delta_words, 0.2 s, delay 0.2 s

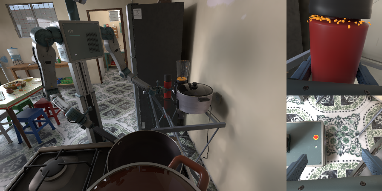R -385 606 788, 36 85 38, 76 -3 -65, 110. L 237 538 1319, 85 9 53, 53 1 -85, 73. Camera 1422, -2 42 91, 100 6 0

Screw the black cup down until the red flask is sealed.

R right 0 L left 1 down 2 tipaway 0 open 37
